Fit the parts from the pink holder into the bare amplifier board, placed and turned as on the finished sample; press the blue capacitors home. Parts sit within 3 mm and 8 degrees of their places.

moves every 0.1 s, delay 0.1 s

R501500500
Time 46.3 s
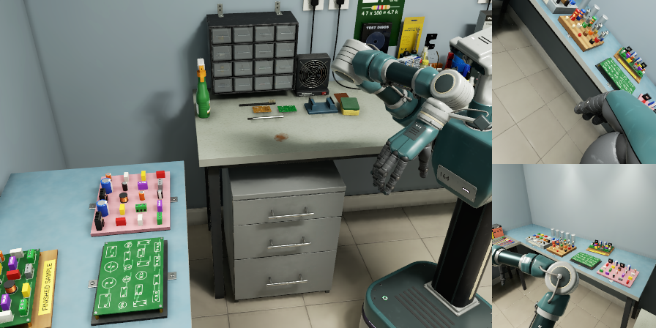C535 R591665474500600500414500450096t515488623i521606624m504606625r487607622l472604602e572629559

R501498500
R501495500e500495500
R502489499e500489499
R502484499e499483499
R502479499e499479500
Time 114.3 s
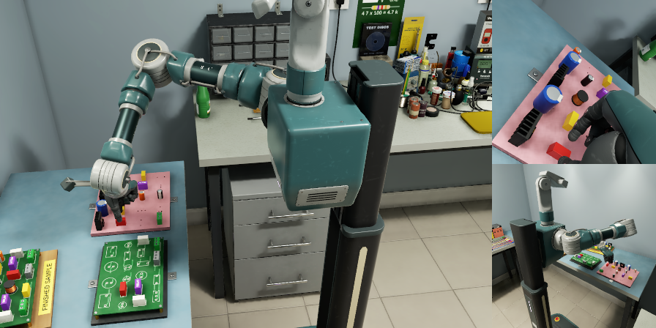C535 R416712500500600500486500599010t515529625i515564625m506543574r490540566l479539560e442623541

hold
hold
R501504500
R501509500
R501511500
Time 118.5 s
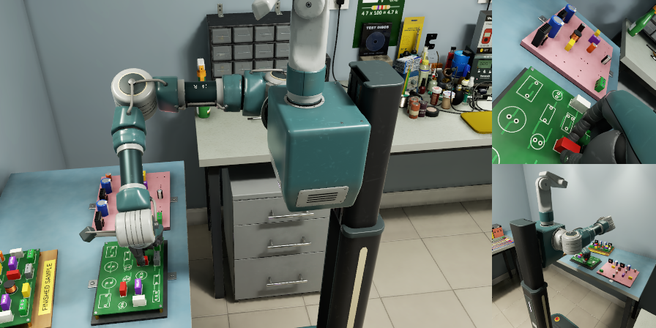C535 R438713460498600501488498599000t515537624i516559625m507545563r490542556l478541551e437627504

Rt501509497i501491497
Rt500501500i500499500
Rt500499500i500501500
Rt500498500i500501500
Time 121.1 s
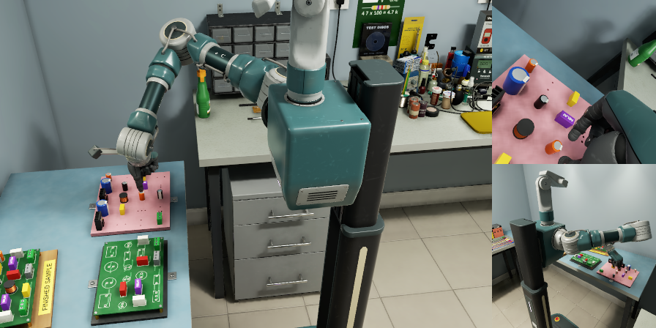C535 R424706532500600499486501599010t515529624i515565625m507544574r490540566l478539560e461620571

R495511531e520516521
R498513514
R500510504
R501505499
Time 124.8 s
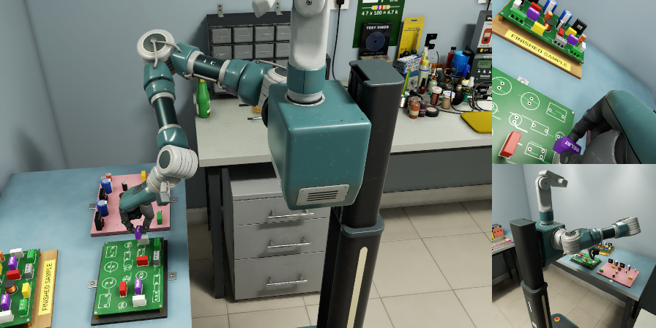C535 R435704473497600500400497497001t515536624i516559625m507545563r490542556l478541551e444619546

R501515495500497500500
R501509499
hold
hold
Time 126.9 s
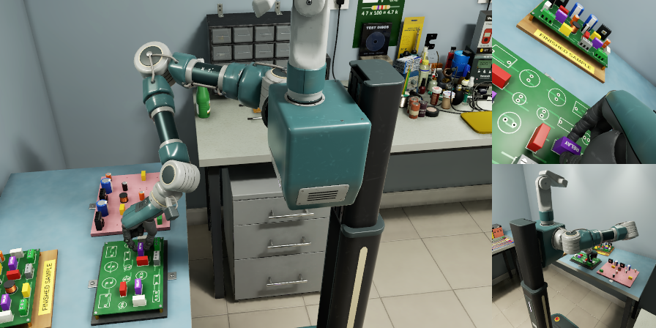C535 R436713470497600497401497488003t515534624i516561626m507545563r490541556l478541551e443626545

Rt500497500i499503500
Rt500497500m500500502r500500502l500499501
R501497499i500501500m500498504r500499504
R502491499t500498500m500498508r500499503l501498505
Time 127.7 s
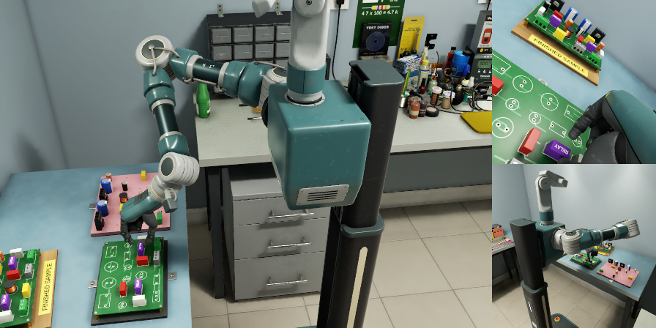C535 R435707471497600497401497490015t515526625i515568625m507543569r490540563l479540556e444623547

R483497544500517499500r500500502l500500502e519493532
R477500556501522499500m500500502e525499541
R475499562501525499500m500500502l500500502e531508545
R474500565501526499500m500500502e533512542
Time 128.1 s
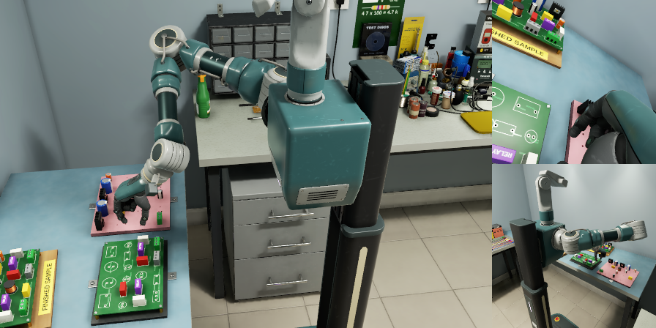C535 R426706492498600498402498519018t515523625i515570626m506543572r490540566l478539558e454622563

R474499565501526499500m500500502e531505535
R474500562501525499500m500501502e527501528
R477501556501522499500e521501519
R483507543501517499500l501500500e514504513
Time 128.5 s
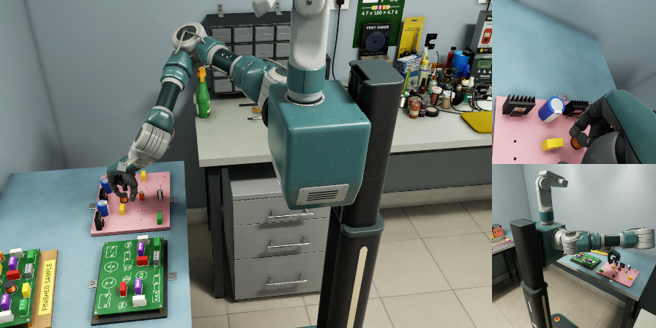C535 R415706518499600499414500551018t515523625i515570626m506543574r490540566l478539559e466623575

R489511528501511500500e509510509
R495514514501506500500e504513505
R499511505e500511500
R501506500
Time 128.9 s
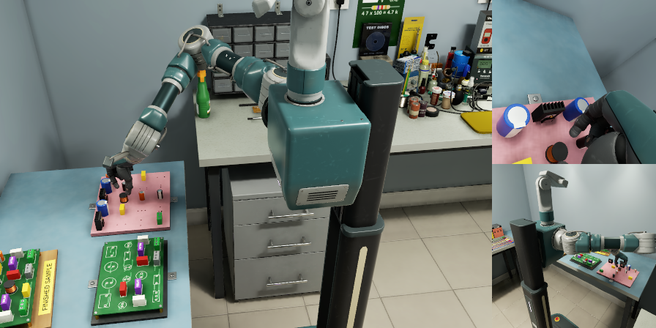C535 R412711526500600500420500560019t515523625i515570626m506544574r490540566l479539559e467627577

R501501498500500501500
hold
hold
R501504499
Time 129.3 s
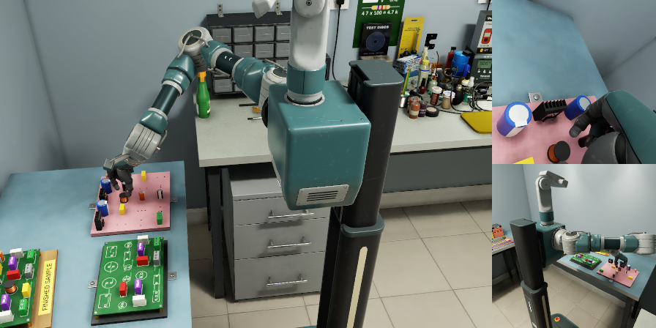C535 R412711525499600500420500560019t515523625i515570626m506544574r490540566l479539559e467627577

R501508498
R501511498
R501510498500499500500t500504500i500497500
R501507499t500506500i500495500
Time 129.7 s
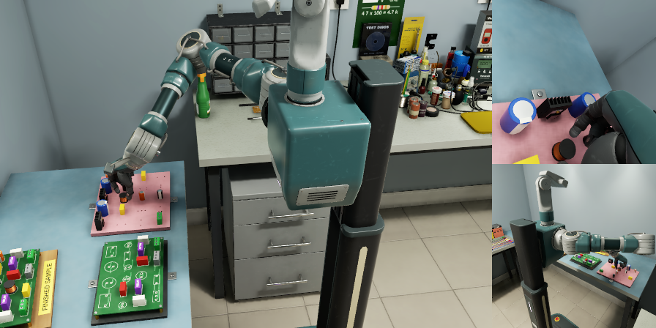C535 R412715525500600499420500560018t515524625i515570626m506544574r490540566l479539559e466629576

R501503500i500495500
R501501500t500505500i500494500
Rt500505500i500494500
Rt500505500i500494500
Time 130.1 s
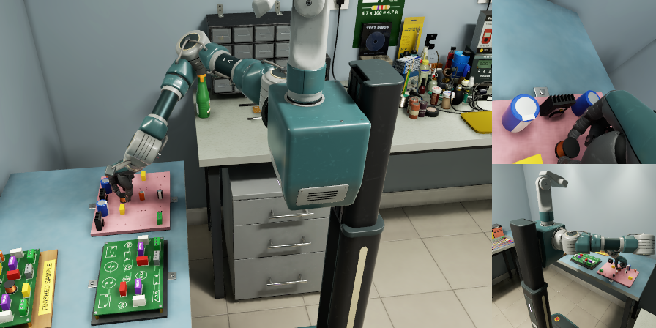C535 R411716525500600499420500559009t515530625i515564626m506544574r490540566l479539559e466629576

Rt501506498i501494498m500500499
Rt501512496i502488496m500500497r500500497l500500498
R501498499t502517493i503483493
R501493499t501517494m500500497r500500497l501500497
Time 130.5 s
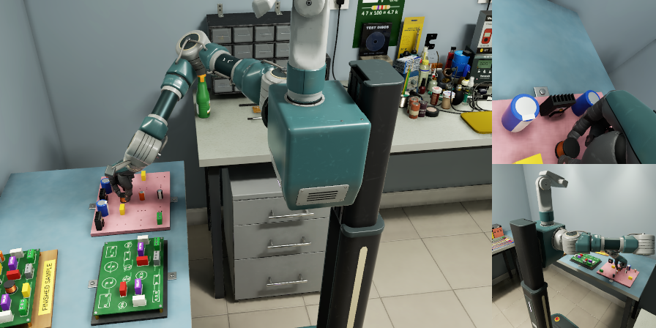C535 R412716525500600499420500559007t515531624i516562625m506544572r490540564l479539558e466629576

R501487499t501518494i502483494m500500497r500500497
R501483499t501518495m500500497r500500497l501500498
R501482499m500500497r500500497l500500498
R501485499
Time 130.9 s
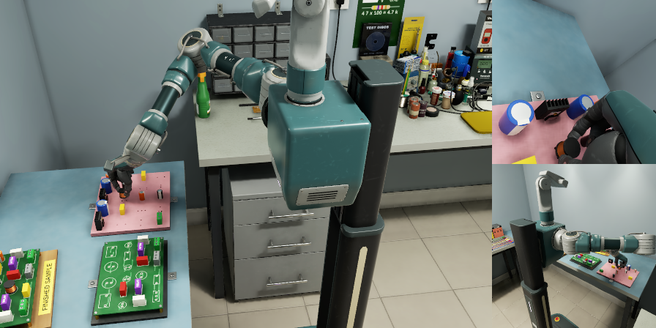C535 R412711525499600499420500559007t515531624i515562625m506544569r490540561l479539555e467628577

R501491499m500500497r500501497l500500498
hold
Ri503482494m500500497l500501498
R501499499
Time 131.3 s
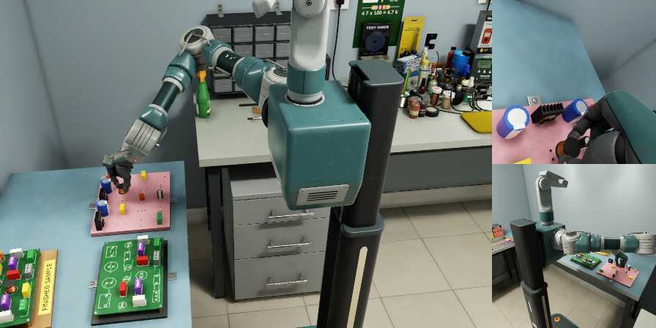C535 R412708525500600499420500559007t515531624i515563625m506544566r490540558l479540553e468627578

Rm500500497r499501499
R501498499
R501493499m500501498r500501499l500501499
R502487499
R503483495500498500500
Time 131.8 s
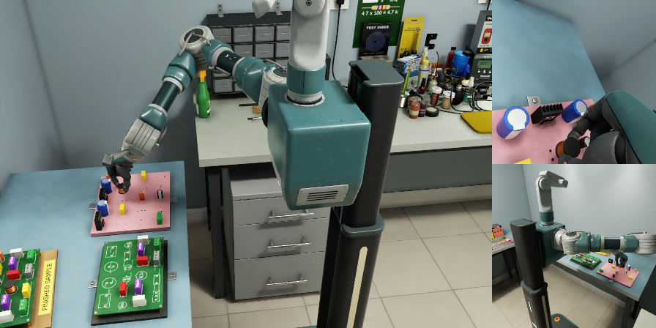C535 R412707525500600500420500559007t515531624i515563625m507545563r490541557l478541552e469626578

R505483488500494500500r500501499
R510488473500484500500
R515495457500474500500e493495494
R520499441500465500500
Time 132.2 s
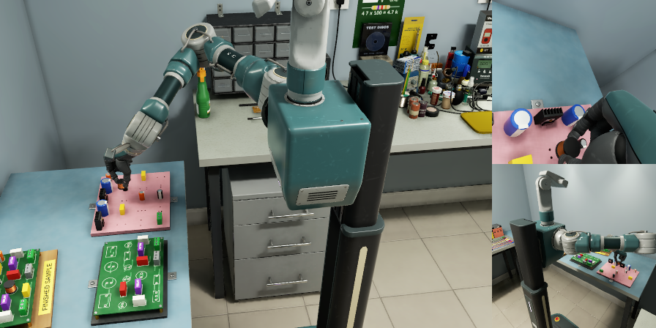C535 R414702518500600499412500547007t515531624i515563625m507545562r490542556l478541551e468624578

R524500433500460500500
R526500429500458500500
R526499428499457500500e477495476
R525499428499457500500e475493472
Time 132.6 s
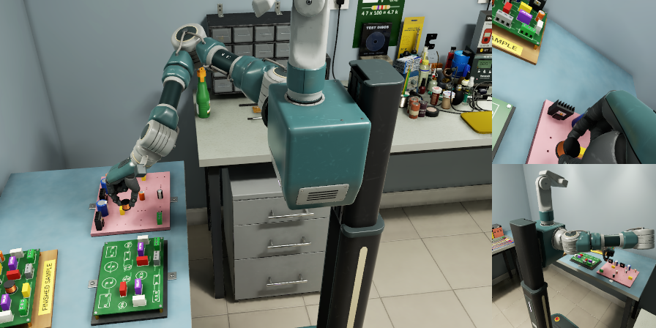C535 R424701492500600500400500494007t515531624i515563625m507545562r490542556l478541551e459623569

R525500429499457500500e474493466
R525500430499458500500
R523500434499461500500
R519507447499469500500
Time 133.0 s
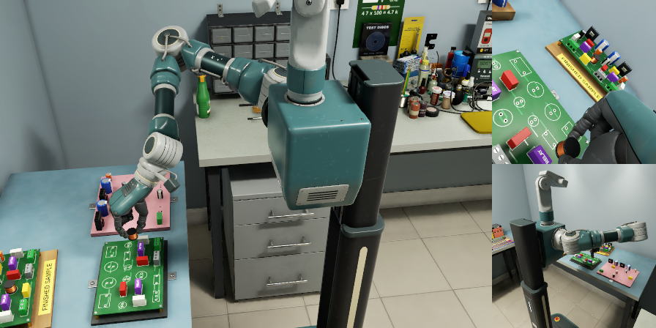C535 R434702464500600500420500440007t515531624i515563625m507545562r490542556l478541551e448620554

R514515462500477500500
R508520479500487500500
R503519491
R501513499
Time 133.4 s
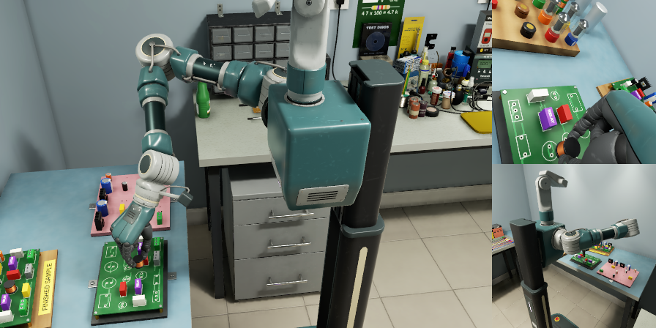C535 R439708451500600500440500420007t515531624i515563625m507545562r490542556l478541551e444624545

R501505500
hold
hold
R501500499499500500500
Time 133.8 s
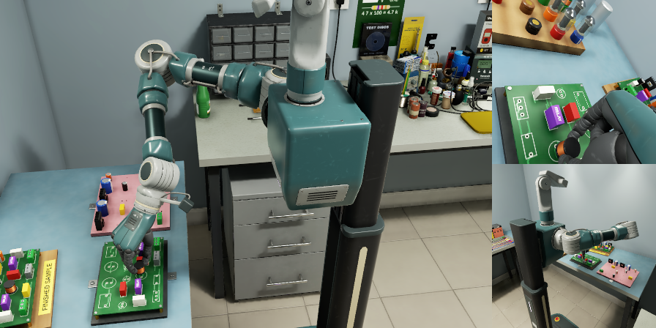C535 R439710451500600499440499420007t515531624i515563625m507545562r490542556l478541551e444625545

R502502499498500501500
R503503499
R503505499
R501505499
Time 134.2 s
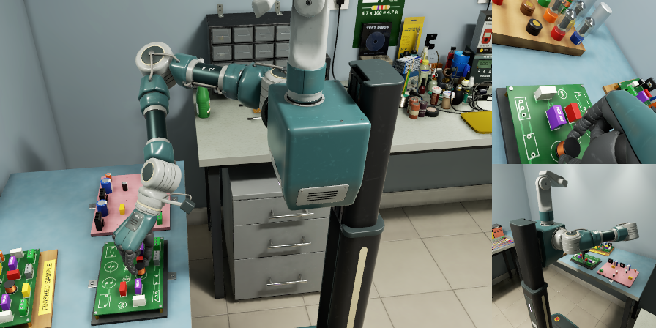C535 R439711451499600497440498420007t515531624i515563625m507545562r490542556l478541551e444627546

R501506499
R501505499
Re501506503
hold
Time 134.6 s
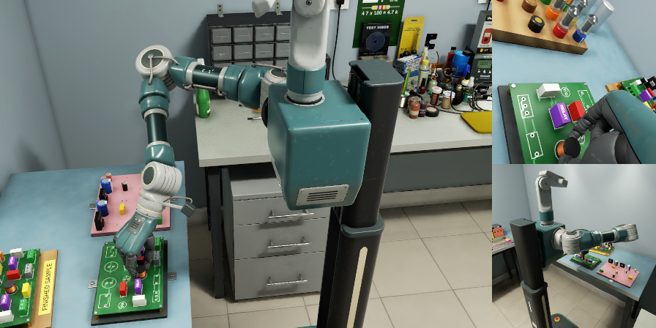C535 R439713451499600497440497420007t515531624i515563625m507545562r490542556l478541551e444629546

R501501500
hold
Rt501514496i503485495
Rt500505499i501494499
Rt500499500i500501500
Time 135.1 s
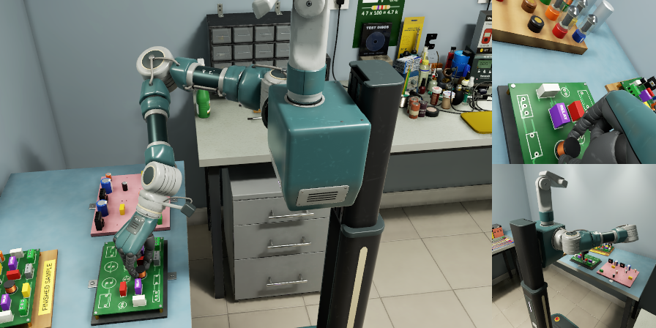C535 R439713451499600497440497420008t515531624i516563626m507545562r490542556l478541551e444630547

Rt500499500i499501500
Rt500498500i499502500
R501501499500499500500t500498500i500502500
Rt500495500i500504500m500500501r500500501l500500501
Rt500496500m500499505r500500503
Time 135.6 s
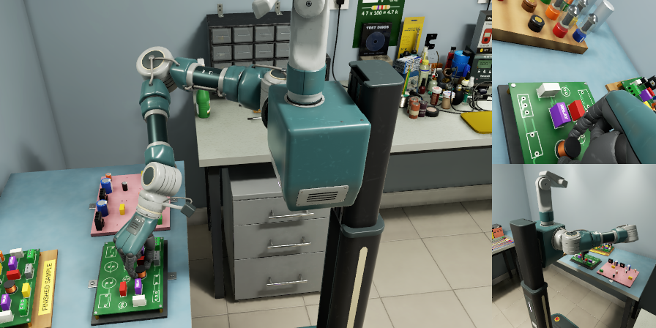C535 R439713451499600497440497420011t515529624i515566626m507545562r490542556l478541551e444630546

Rm500499506r500499504l501498505
Rm500500506r500498507l500499503
R501498500m500501504r500500504l501497504
R501492500m500501503r499500503l501498503
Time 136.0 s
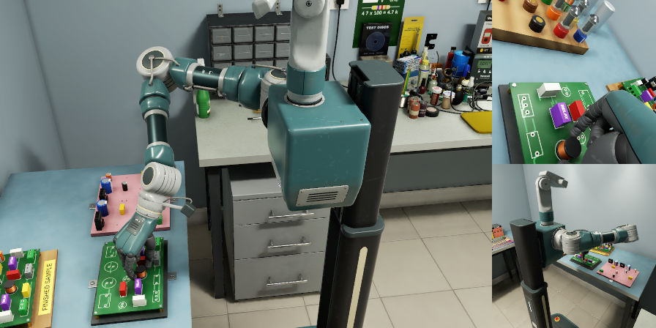C535 R439713451499600497440497420016t515525624i515569626m507544569r490541562l478540555e444630547

R501486500t500503500i500496500m500499505r500500503l501499504
R499481503500502500500t500504499i500494499r500499503
R494481508500505500500t500502500i500497500l500501502
R483486521500511500500t500501500i500499500
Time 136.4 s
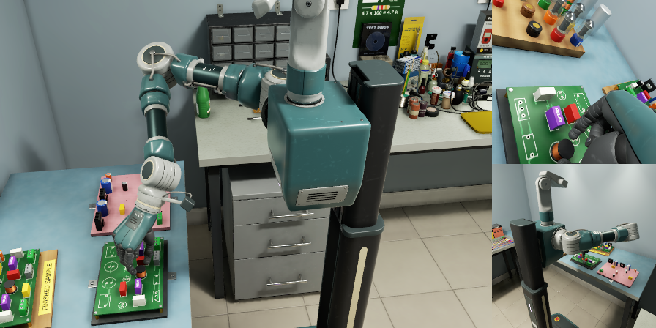C535 R439708452499600497439497421011t515528624i515565625m507544574r490540566l479538559e445625549

R472494535501517500500
R461499550501523500500e520496532
R455500558501527500500
R452500561501530499500
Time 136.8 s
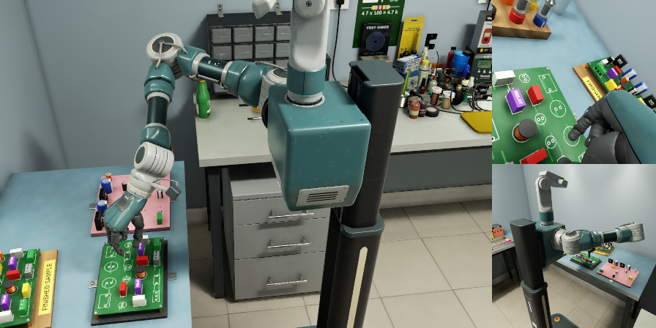C535 R426705467499600498421498439011t515528624i515565626m507544574r490540566l479539560e453623561

R453500561501530499500
R457501555501527500500
R463503548501523500500
R475504532501516500500
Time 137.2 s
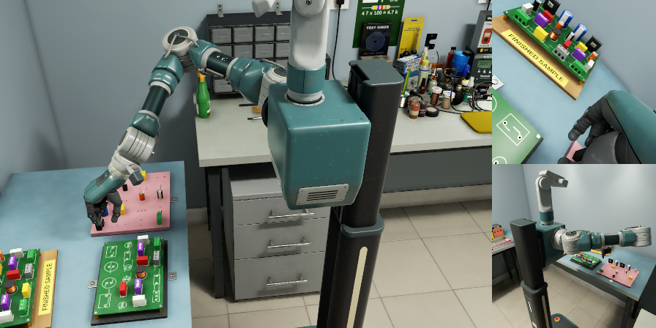C535 R407706491500600499404500473011t515528624i515565626m507544574r490540566l479539560e459624570

R486504518501509500500
R495503506
hold
R501500499500501501500
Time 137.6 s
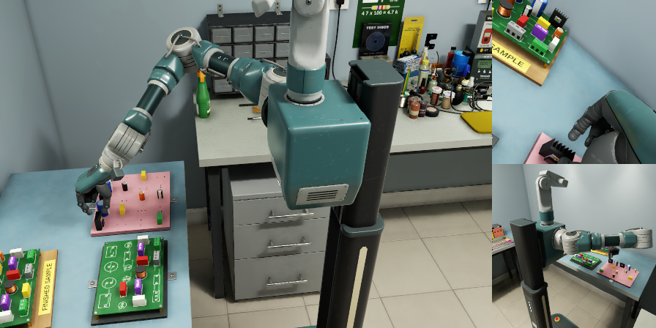C535 R401707498500600499401500485011t515528624i515565626m507544574r490540566l479539560e460625570

R502499499
R502499499500500500500
R501499499e500496500
hold
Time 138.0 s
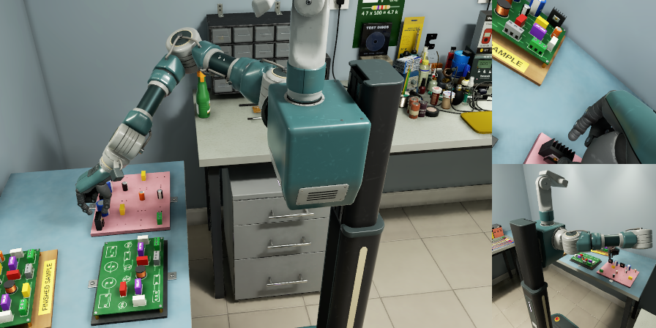C535 R401707498500600499401500485011t515528624i515565626m507544574r490540566l479539560e460625570

hold
hold
R501503499
R501508499501500501500
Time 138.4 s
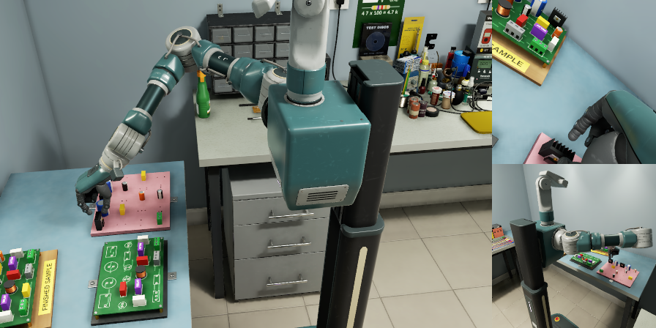C535 R401707498500600499401500485011t515528624i515565626m507544574r490540566l479539560e460624570

R501511499
R501510499t500502500i500496500
R501507499t500505500i500494500
R501504499i501494500
